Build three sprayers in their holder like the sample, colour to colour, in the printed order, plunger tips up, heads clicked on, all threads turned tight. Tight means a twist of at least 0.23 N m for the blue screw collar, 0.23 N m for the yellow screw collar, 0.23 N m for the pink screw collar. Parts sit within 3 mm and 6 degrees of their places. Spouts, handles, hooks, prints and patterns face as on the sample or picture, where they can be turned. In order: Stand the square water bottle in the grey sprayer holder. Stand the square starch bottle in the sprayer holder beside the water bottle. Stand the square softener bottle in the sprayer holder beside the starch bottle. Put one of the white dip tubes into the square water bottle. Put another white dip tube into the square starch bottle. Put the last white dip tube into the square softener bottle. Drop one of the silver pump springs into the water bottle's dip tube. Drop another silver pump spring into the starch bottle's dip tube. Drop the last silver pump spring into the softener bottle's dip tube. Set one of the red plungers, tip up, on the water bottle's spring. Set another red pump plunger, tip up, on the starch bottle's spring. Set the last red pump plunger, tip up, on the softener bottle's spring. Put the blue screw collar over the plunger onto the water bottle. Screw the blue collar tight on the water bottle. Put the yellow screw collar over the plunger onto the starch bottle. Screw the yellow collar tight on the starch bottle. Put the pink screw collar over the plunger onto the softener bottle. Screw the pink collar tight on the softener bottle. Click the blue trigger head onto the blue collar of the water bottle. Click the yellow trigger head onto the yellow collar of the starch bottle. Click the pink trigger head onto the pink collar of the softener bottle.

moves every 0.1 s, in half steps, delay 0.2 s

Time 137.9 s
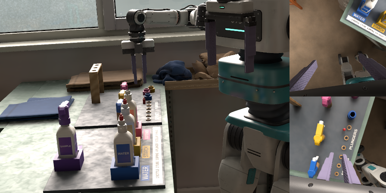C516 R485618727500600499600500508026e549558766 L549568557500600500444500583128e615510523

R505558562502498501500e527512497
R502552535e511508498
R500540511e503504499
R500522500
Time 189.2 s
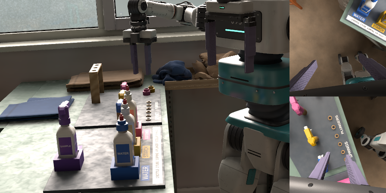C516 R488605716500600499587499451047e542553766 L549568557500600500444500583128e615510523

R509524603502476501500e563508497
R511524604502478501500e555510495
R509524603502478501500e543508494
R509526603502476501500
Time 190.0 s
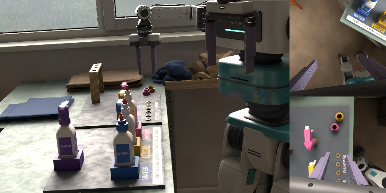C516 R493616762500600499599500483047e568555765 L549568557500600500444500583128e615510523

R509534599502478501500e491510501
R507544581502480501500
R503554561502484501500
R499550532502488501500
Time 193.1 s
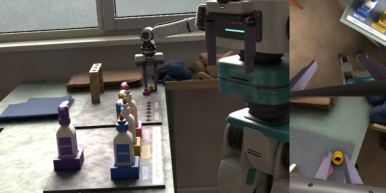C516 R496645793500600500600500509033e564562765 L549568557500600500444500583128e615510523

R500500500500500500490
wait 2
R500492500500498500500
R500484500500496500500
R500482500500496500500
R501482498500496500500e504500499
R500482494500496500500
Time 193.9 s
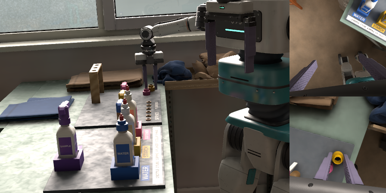C516 R496642793500600500599500511033e564562765 L549568557500600500444500583128e615510523

R497482490500494500500
R500482489500494500500
R498480487500494500500
R498480487498494499500
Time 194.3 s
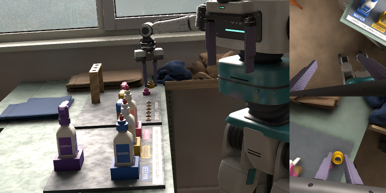C516 R496639792500600500599500514033e565561765 L549568557500600500444500583128e615510523

R498482487498492499500
R498482489500492500500
R498480482500492500500
R496470454500480500500
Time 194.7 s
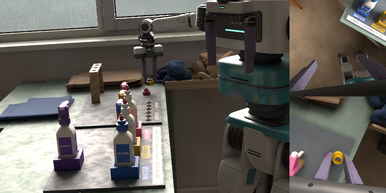C516 R495634789500600500598500520033e566559765 L549568557500600500444500583128e615510523

R492462423500468500500
R491462407498464499500e504494499
R490466405498462499500
R488470404498462499500
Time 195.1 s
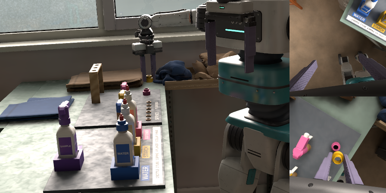C516 R494628779500600501594500534033e568556765 L549568557500600500444500583128e615510523

R490472405498462499500
R490470405498462499500e477496504
R488470404498462499500e466502505
R488470404498464499500
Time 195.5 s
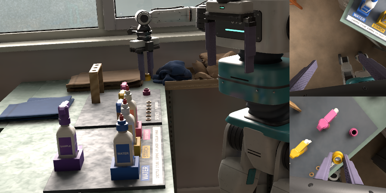C516 R492620755500600501578500562033e567554765 L549568557500600500444500583128e615510523

R490470405498464499500
R490470405498462499500
R490470405498462499500
R490470405498464499500e423500495
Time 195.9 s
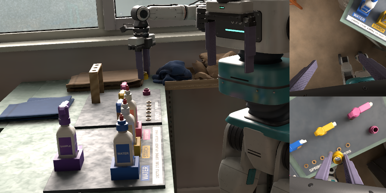C516 R489613734500600500557500582033e558553766 L549568557500600500444500583128e615510523

R490470405498464499500e414502490
R488470406500462500500
R488470406500462500500
R490470405498462499500
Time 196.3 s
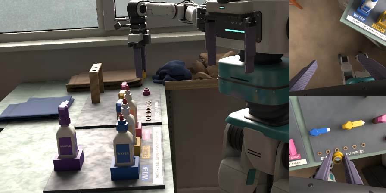C516 R487607713500600500532500595033e541552766 L549568557500600500444500583128e615510523

R490470405498464499500
R490472405498464499500
R488472404498462499500
R488472404497462501500
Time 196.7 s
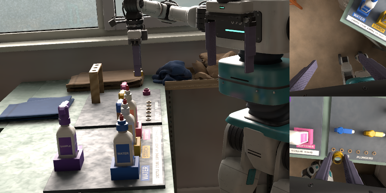C516 R485601695500600501507499600033e519550759 L549568557500600500444500583128e615510523

R490474405497464501500
R490476405500462500500e423478419
R488480404500462500500e431476415
R489484402497462501500
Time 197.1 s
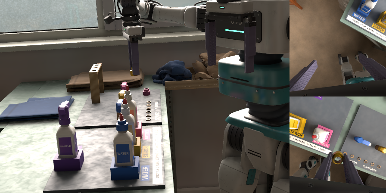C516 R482595674500600500478500598033e498547744 L549568557500600500444500583128e615510523

R491492403497464501500
R489498402497464501500
R489504402498462499500
R489506402500462500500
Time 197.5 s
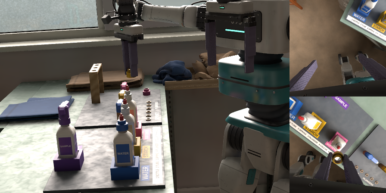C516 R479591650500600500448500586033e484543725 L549568557500600500444500583128e615510523

R490508405499462502500
R490510405497464501500
R489510409497466501500
R490508428499472502500
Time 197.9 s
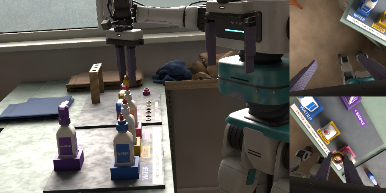C516 R477592628501600501426500567033e477543703 L549568557500600500444500583128e615510523

R494504451499480502500e501490458
R497502478e501492485
R498500495
R498500499498500499500
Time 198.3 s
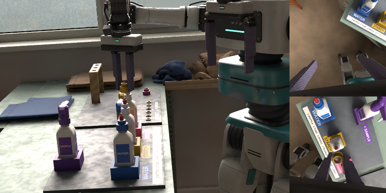C516 R475594614500600501414500552033e476542688 L549568557500600500444500583128e615510523

hold
R500500500500498500500
R500502494500490500500
R498504487500478500500
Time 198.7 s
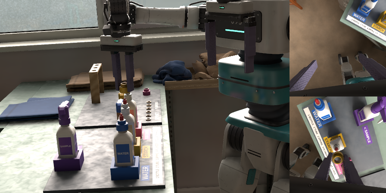C516 R475594614500600500414500551033e476542688 L549568557500600500444500583128e615510523

R498510482500472500500
R498514482500468500500
R498520489500468500500
R499524496500470500500
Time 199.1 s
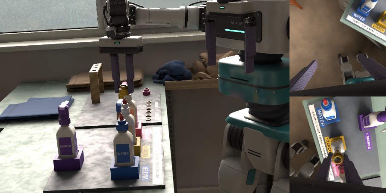C516 R475595611500600500407500536033e476543685 L549568557500600500444500583128e615510523

R500530500500480500500
R500532500
R500530500
R500524500
